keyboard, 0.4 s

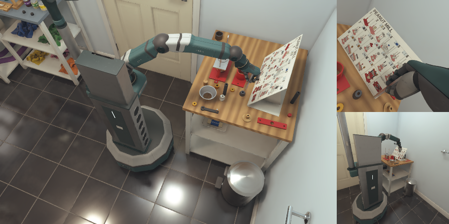R 384 1161 879, 0 100 0, 98 0 -18, 0, tips 16 39 124, 24 54 126, 6 53 125. Base. Camera 2125, -5 86 51, 100 6 0

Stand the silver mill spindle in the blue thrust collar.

> a30 r30 w81 q6
